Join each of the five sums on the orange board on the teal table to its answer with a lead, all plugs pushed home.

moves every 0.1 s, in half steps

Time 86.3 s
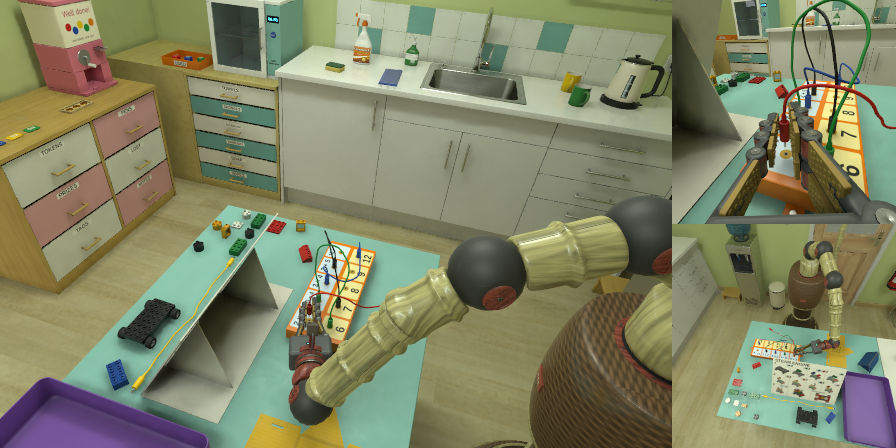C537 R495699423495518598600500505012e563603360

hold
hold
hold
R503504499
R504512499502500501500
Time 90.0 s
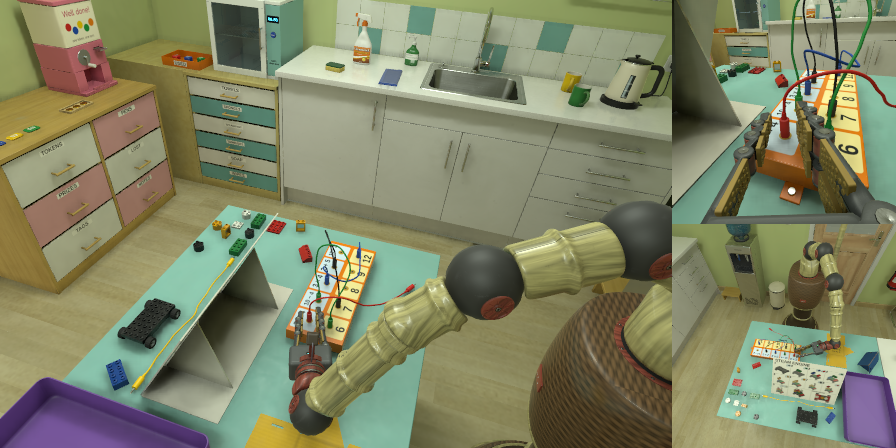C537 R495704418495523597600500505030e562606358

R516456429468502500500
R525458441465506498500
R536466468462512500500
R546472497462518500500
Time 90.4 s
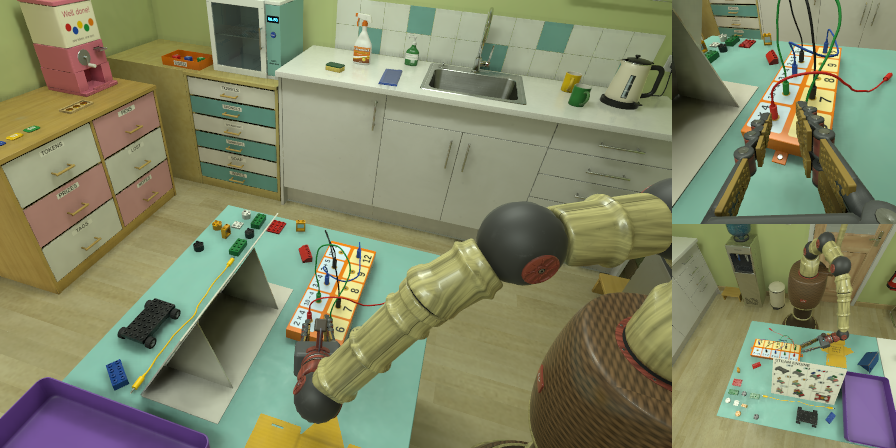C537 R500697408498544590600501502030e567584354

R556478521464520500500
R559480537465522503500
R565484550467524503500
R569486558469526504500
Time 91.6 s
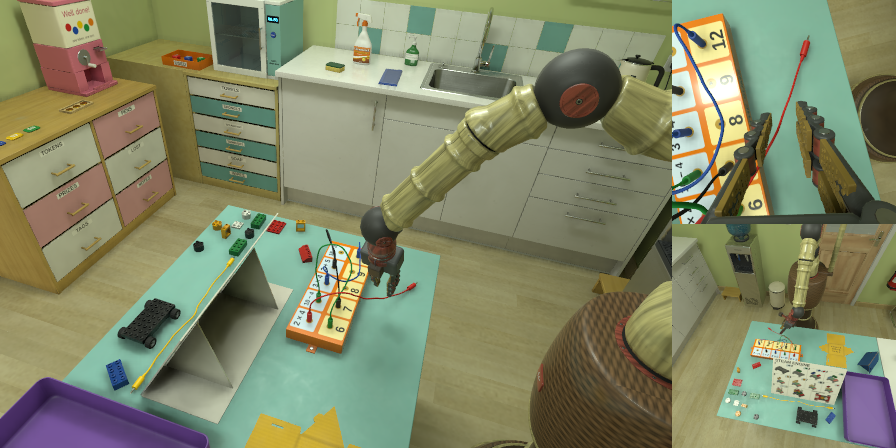C537 R545694445518593531586500449030e591547396

R573510565475524517500
R573512563475524517500
R575512564477524517500
R573512563479524518500
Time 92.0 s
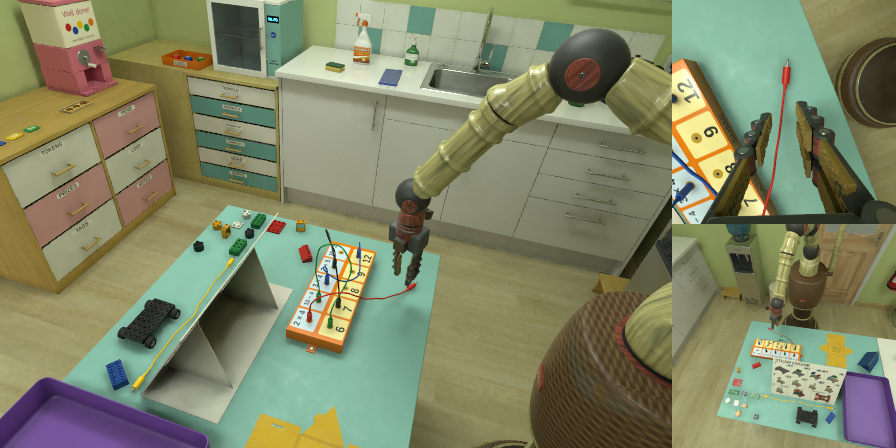C537 R560698459509599510575500434030e602543413

R567514557481522519500
R558512545484524516500
R534504524490538509500
R511500506497558503500
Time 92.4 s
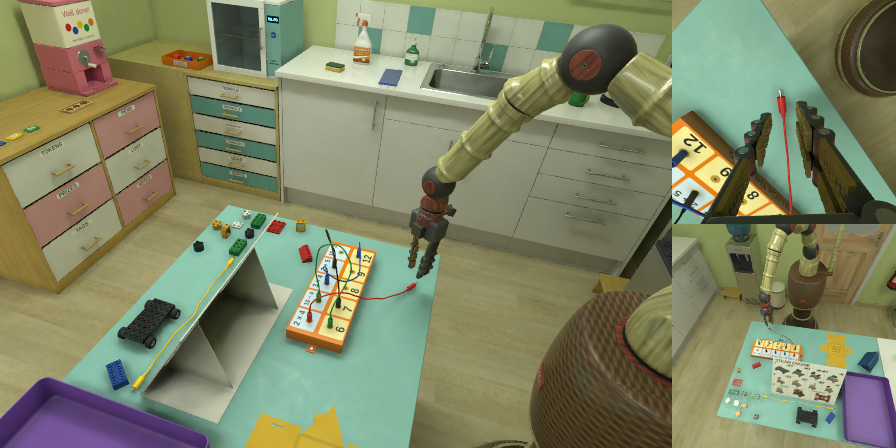C537 R570700468499600499556500417030e612544425

R499498496501582498500
R499496496501600498500
R501496498501608498500
R503496499500610500500
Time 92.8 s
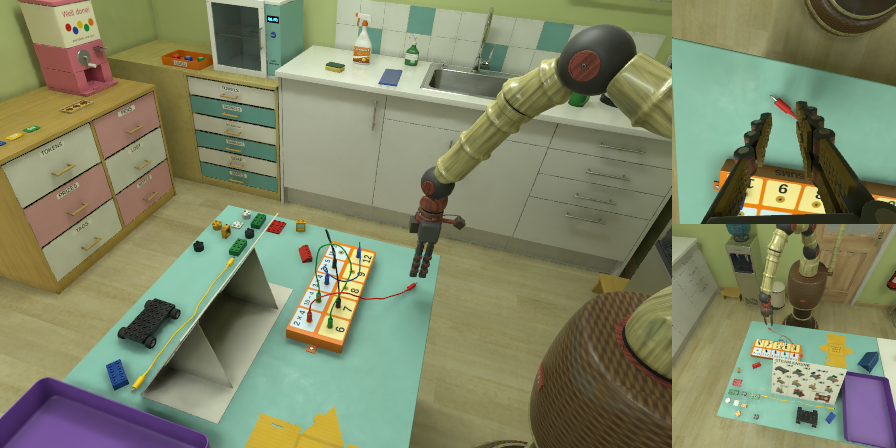C537 R570700467500600500483500401030e611544425

R501496498500610500500
R501496496500608500500
R501498496500608500500
R501498498500610500500
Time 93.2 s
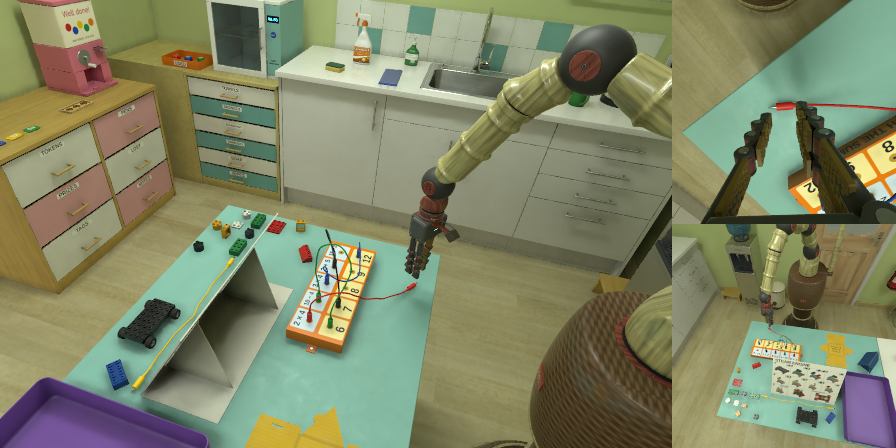C537 R570700467500600500416499446030e611544425

R501496498500610500500
R501496498500608500500
R503496499500608500500
R503496499500606500500
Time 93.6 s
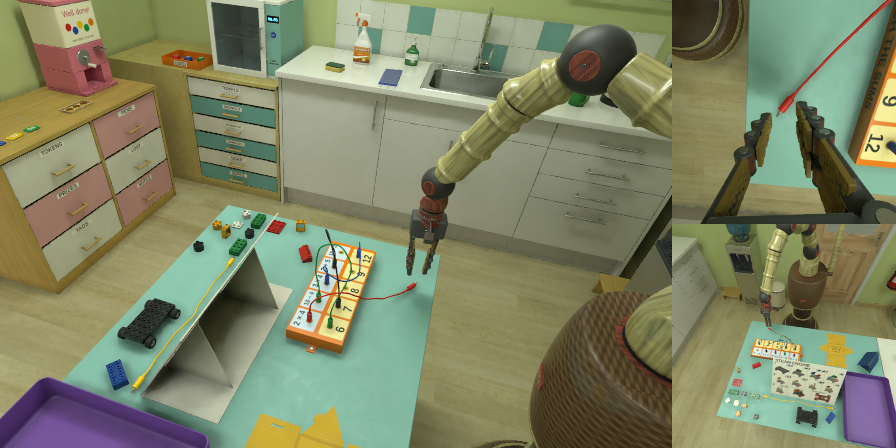C537 R570700468500600500403500525030e612544425

R501496498500592500500
R501496496503572499500
R499500496508548494500
R498502493515528488500
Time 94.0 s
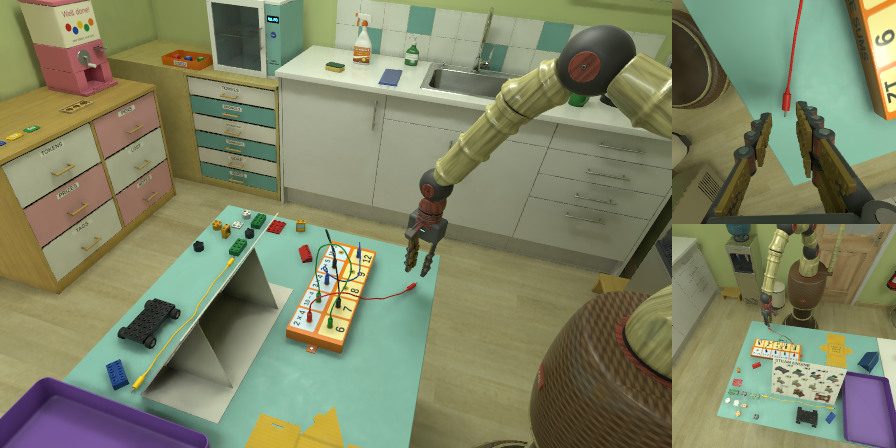C537 R570701467503600503426500567030e611544424

R496504492517520482500
R496502494516516484500
R499500497511510491500
hold
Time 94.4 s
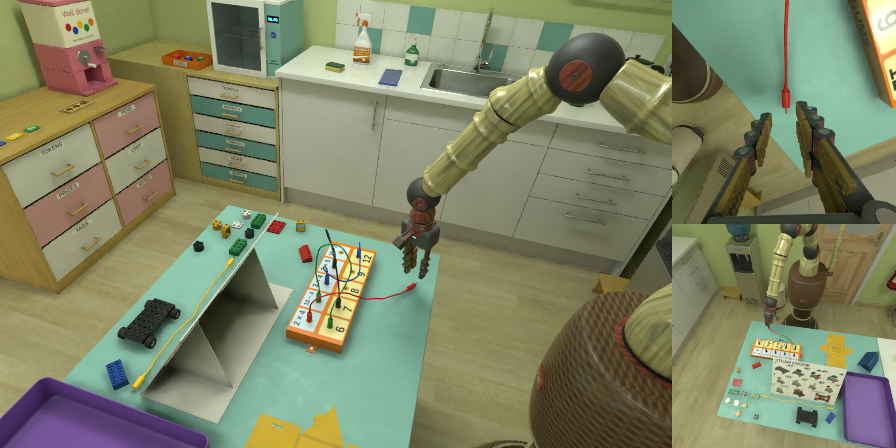C537 R569702467513598512432500574030e605546420

hold
hold
hold
hold
R501498496
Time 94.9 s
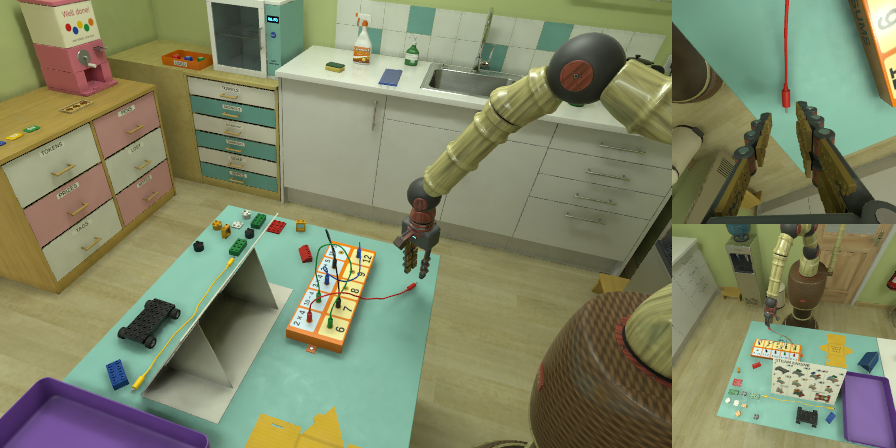C537 R569702467513598512432500574030e605546420

R500498494
hold
hold
hold
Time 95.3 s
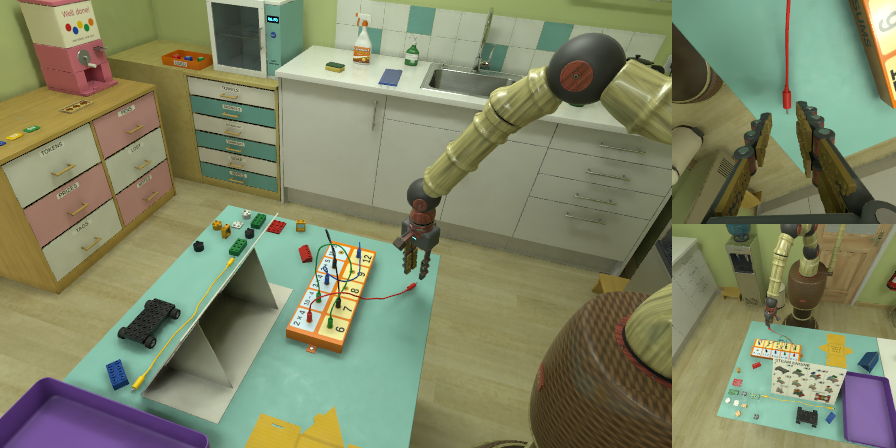C537 R569702466513598512432500574030e605546420

R489526494500500500494
R478554490500502500500
R480564489
R489554496
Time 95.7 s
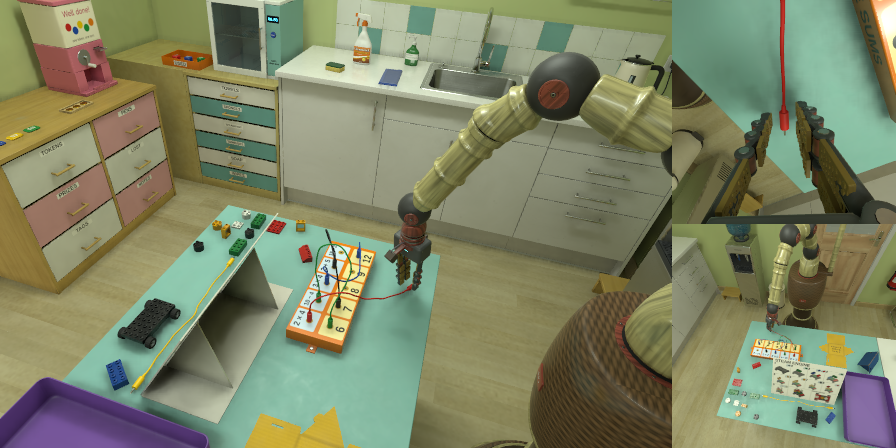C537 R565713465514598512433501574027e600554422

R499536497
R505518498
R503504499
R503502497500500500500
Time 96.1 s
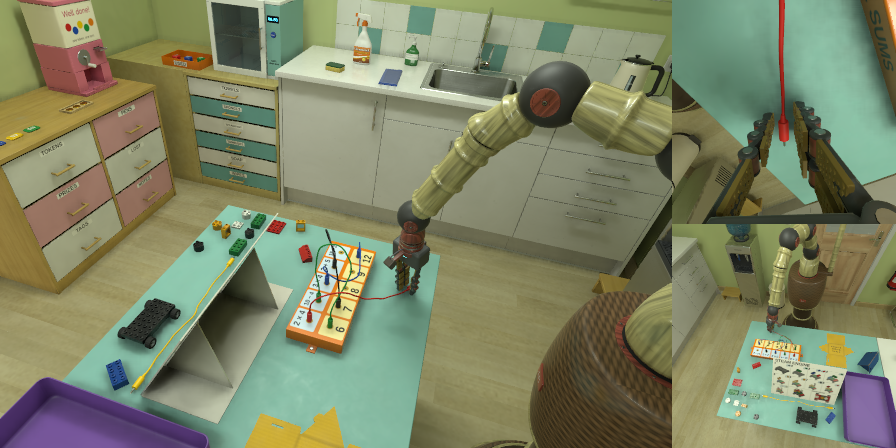C537 R565717465513598512433500574024e598558423

hold
R503502499501500498476
hold
hold
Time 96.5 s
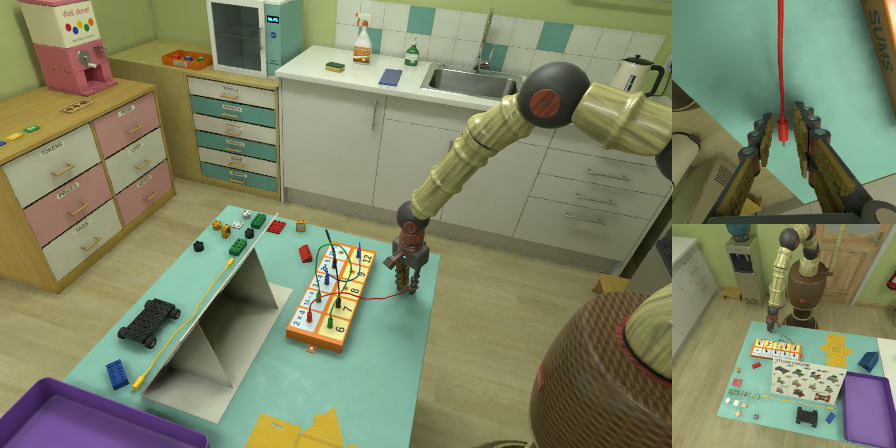C537 R565717465513598513433499574024e598559423

hold
hold
hold
hold
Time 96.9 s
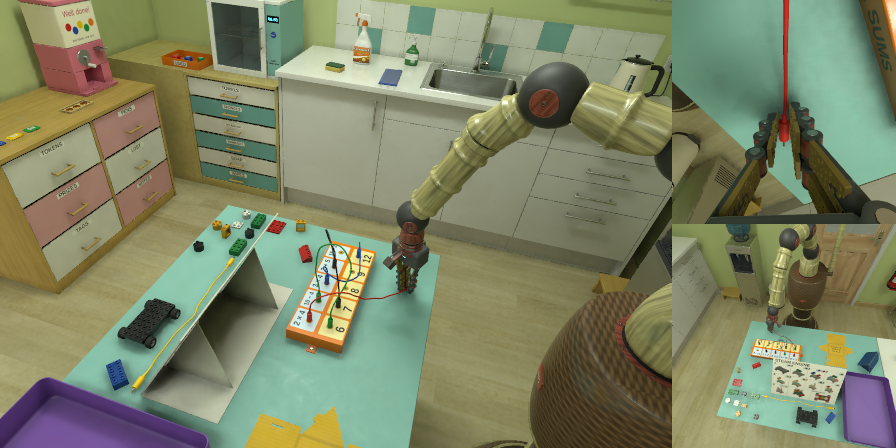C537 R565717465513598513433499574013e598559423

hold
hold
R504500495
hold
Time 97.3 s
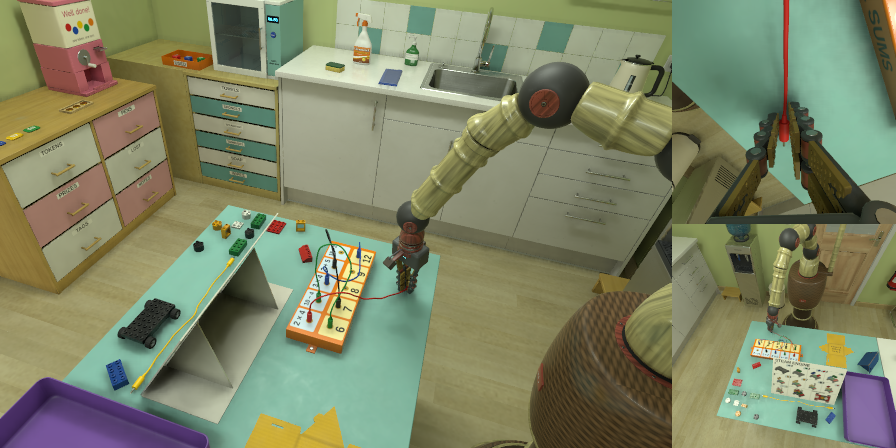C537 R565717465513598513433499574012e598559423

hold
R496476492490502509500
R489452490483504518500
R479442495479508524500
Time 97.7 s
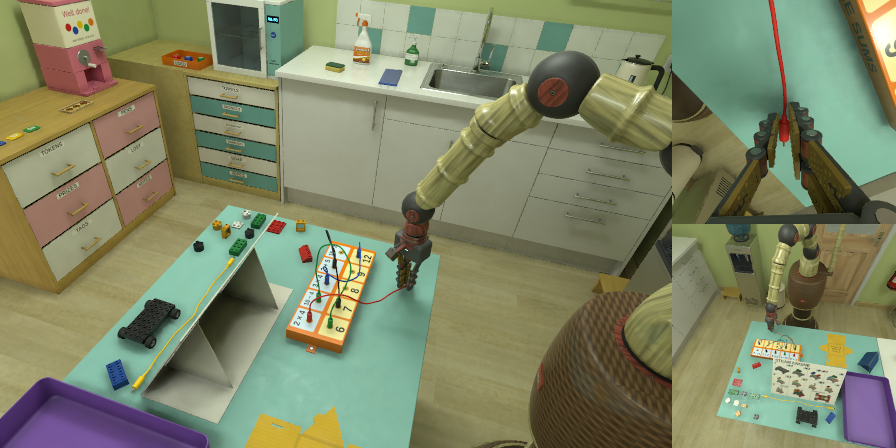C537 R564713464507600507434500575012e601554424

R474450495476510528500
R469458498475512529500
R466460499477512530500
R469462498479512531500
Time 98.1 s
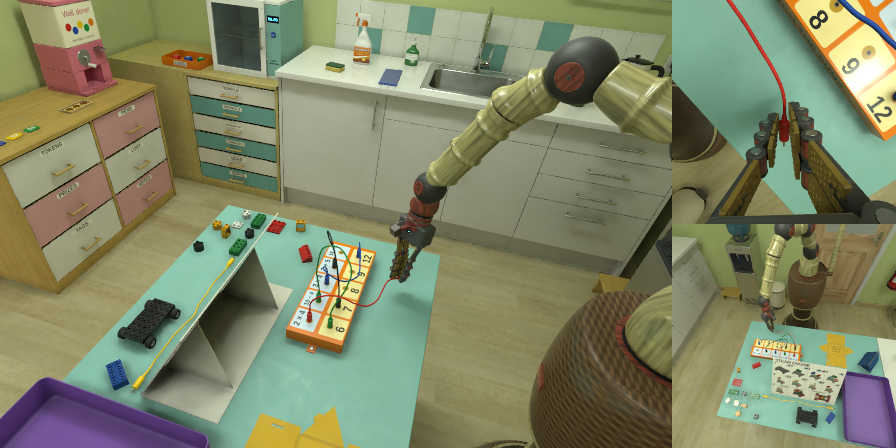C537 R558704463487599490441500581012e609549428

R470464496478514533500
R470466494478514533500
R470472494480514533500
R468474495482516534500
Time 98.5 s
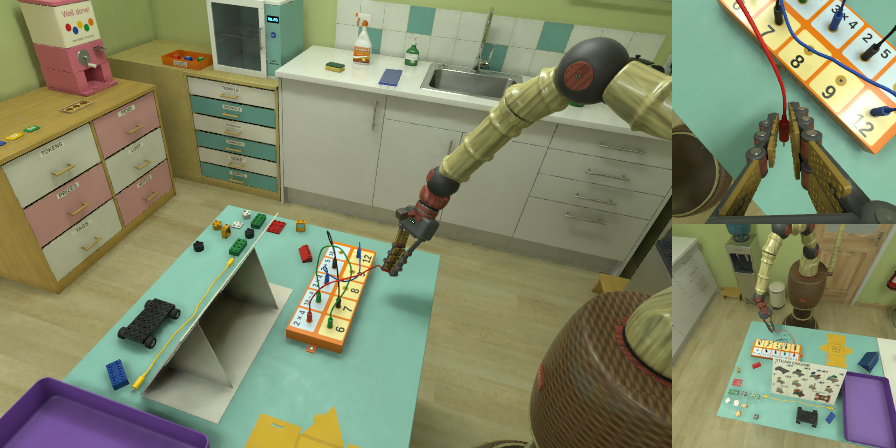C537 R551698462463590478449501586012e615550431

R468478493482516534500
R470482496485516533500
R470486494486516533500
R470488494486518535500
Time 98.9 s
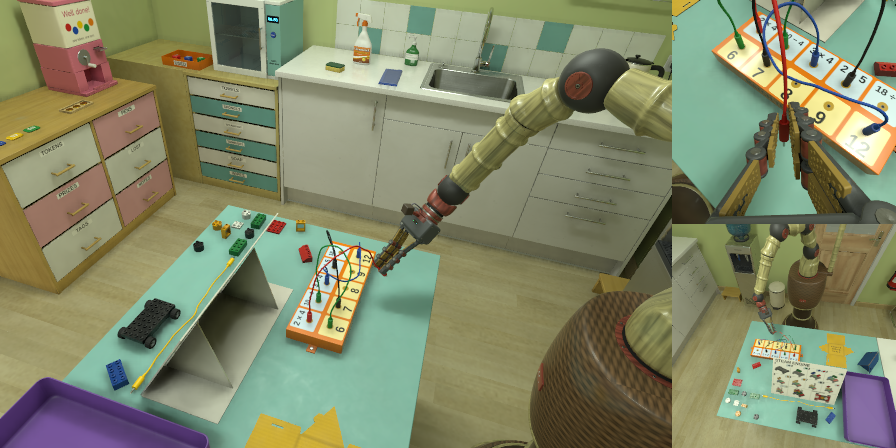C537 R543695461437573473461500592012e619555434

R471490492488518536500
R468492493488518534500
R469494491490518535500
R467498491491516537500
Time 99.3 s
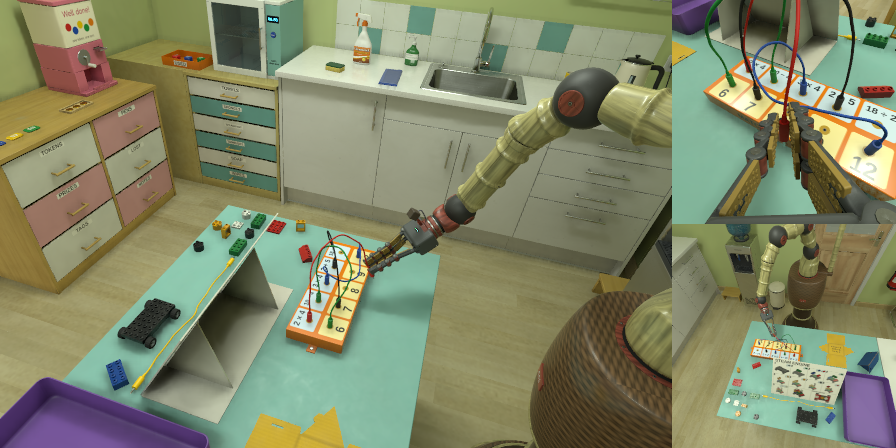C537 R536695460418552477473500596012e621563436

R465500490491516537500
R463502491491516537500
R461506491494514536500
R457516489495510532500
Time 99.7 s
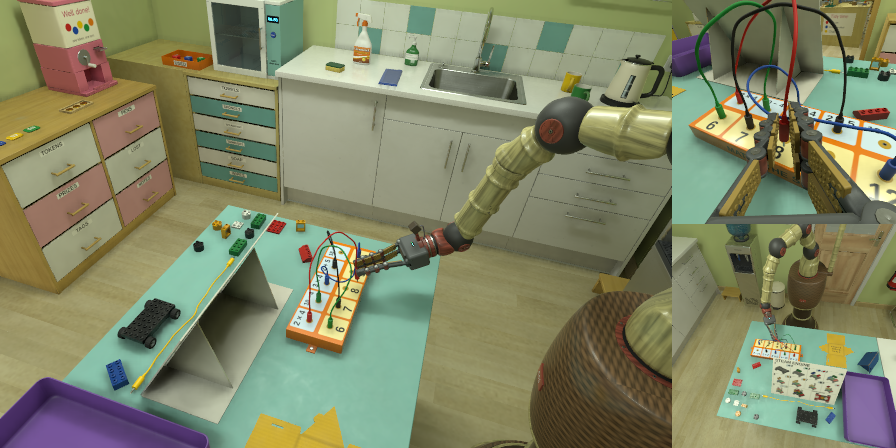C537 R529696459406531483482500598012e618578437

R459522490497506527500
R475514493499502516500
hold
hold
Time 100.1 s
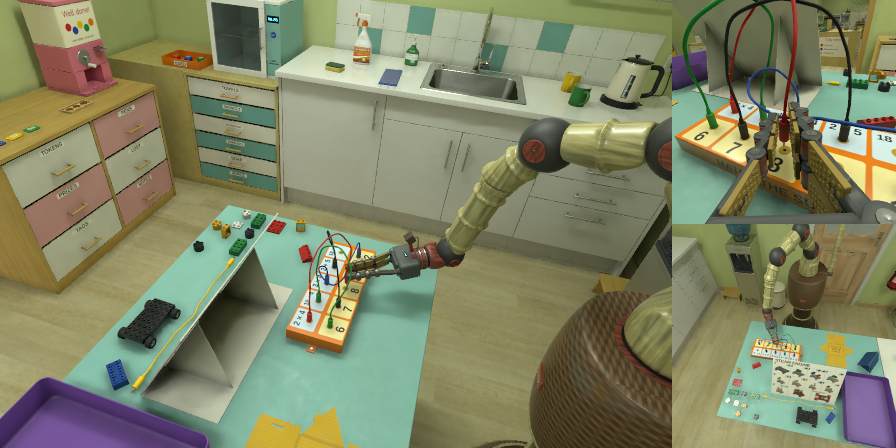C537 R523700458403519484484500599012e614589438

hold
hold
hold
hold
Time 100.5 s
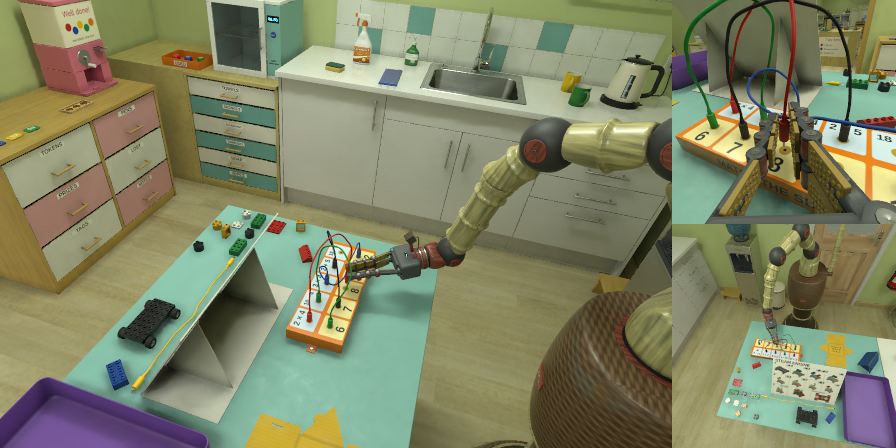C537 R523700458403519484484500599012e614589438

R499502497505500504500
R498508495509500505500
R498510495508500503500
R499506497
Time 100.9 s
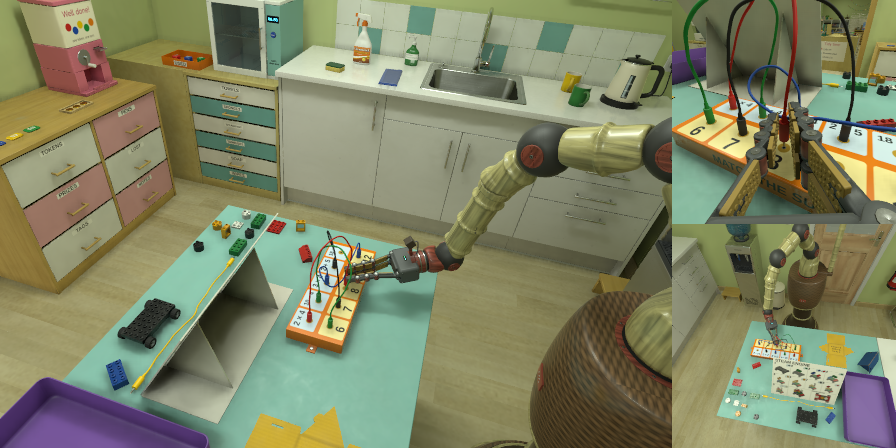C537 R523702457403517485484495599012e613591438

R501504498
R501504496
R501504498
R501506498
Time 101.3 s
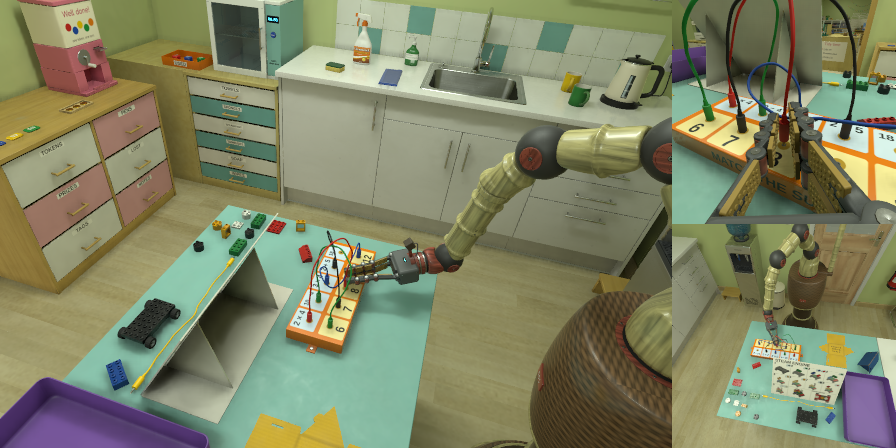C537 R523703457403517485484495599012e613593438

hold
hold
hold
R501506496
R501512496
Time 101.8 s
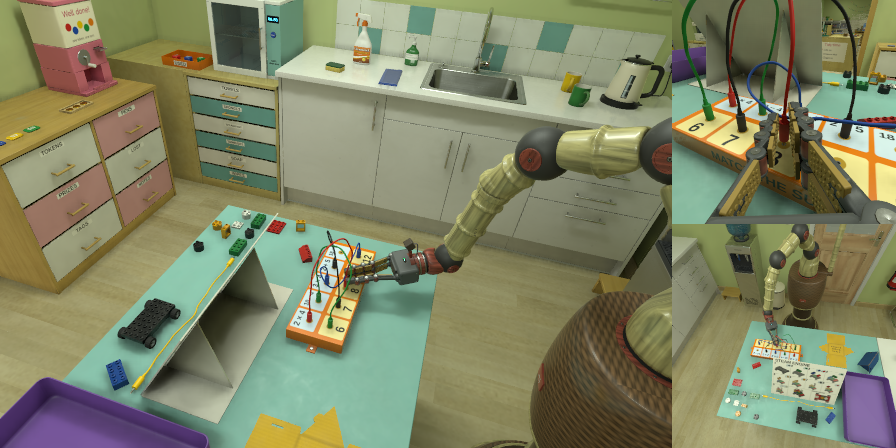C537 R523704457403517485484495599012e613594439

R501512496
R504514495
R502518494
R502520494
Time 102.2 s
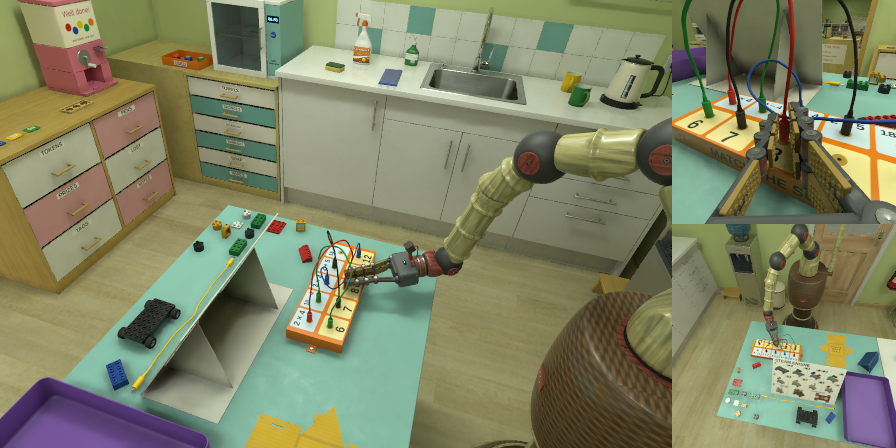C537 R523705457402516485484495599012e612596439

R501516496
hold
hold
R501504496
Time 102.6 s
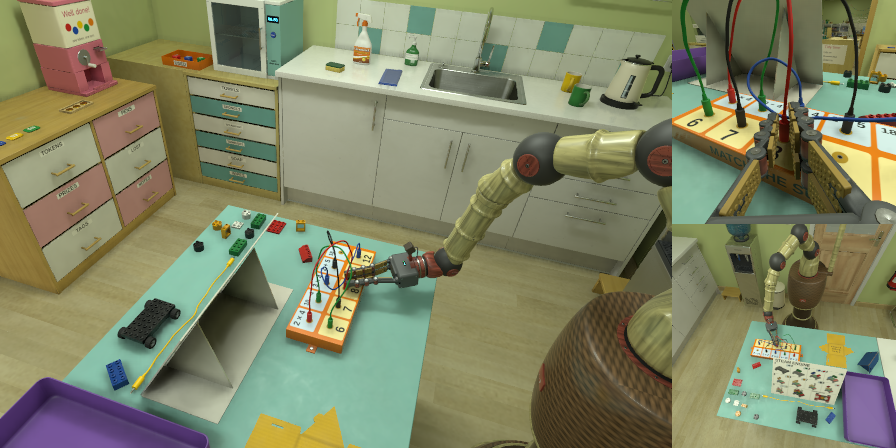C537 R523706457402515485484495599012e612597439

R501498498501502496511
R501496498501502496500
hold
hold
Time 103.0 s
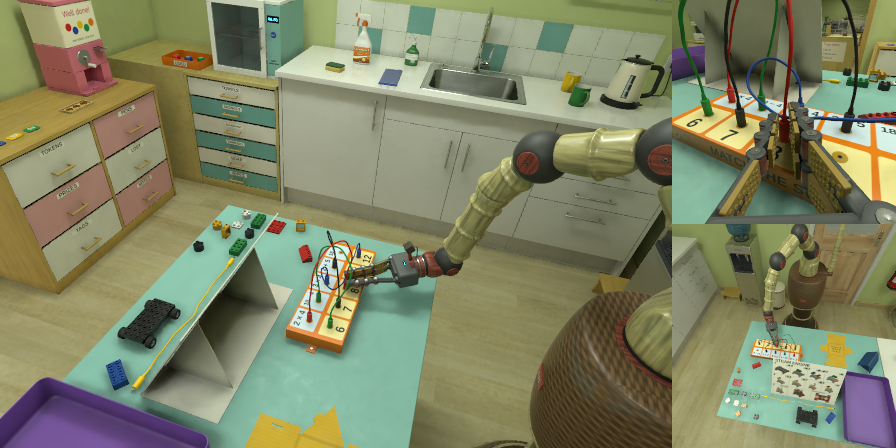C537 R523706457402517485485495599013e612596439

hold
hold
R505492498501500498507
R519482500501500490500
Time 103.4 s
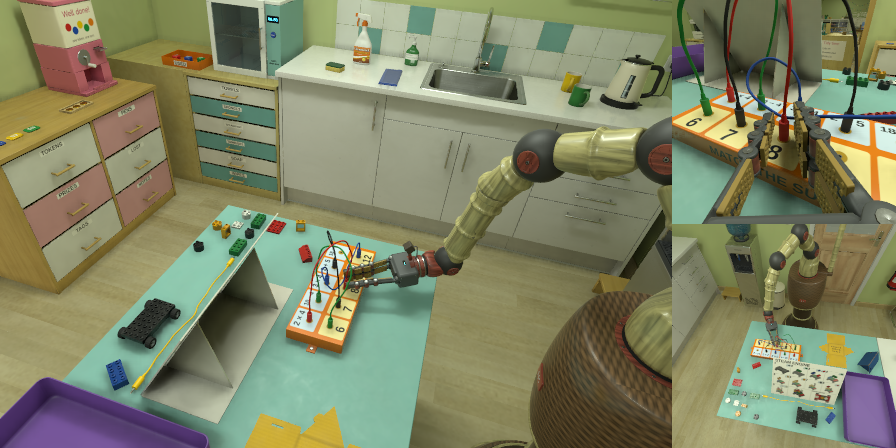C537 R523706457403517486485495599024e613595439

R537470498502498482500
R543452474504492476500
R540440444503486472500
R526434418503480473500
